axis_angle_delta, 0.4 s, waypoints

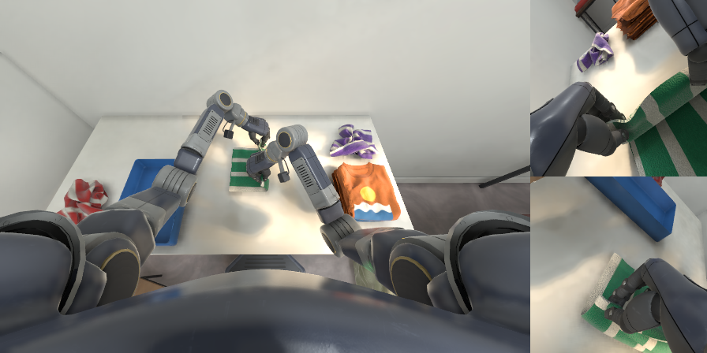R 405 19 70, 1 -10 -100, 0 100 -10, 4, tips 18 32 125, 21 51 126, 7 50 125, -13 47 122, -28 49 109. L 569 14 71, 1 -10 -99, 0 99 -10, 0, tips 14 -37 124, 22 -51 126, 2 -47 126, -13 -47 122, -27 -49 109. Base. Head 0 62. Camera 99 0 666, 47 0 -88, 0 -100 0

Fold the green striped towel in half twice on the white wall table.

right position: 0.0 0.9 0.1; rotation: -1.00 0.05 0.01 2.3; gripper: 0.0; thumb: 0.2 4.1 -2.0; index: -0.2 -2.3 -1.2; middle: -0.2 -1.1 -0.6; ring: 0.0 0.0 0.0; little: 0.0 0.0 0.0
left position: 0.1 1.1 0.8; rotation: -1.00 0.05 0.00 1.4; thumb: 0.6 -3.7 -1.9; index: -0.4 2.3 -1.1; middle: 0.3 1.1 -0.6; ring: 0.0 -0.1 0.0; little: 0.0 0.0 0.0
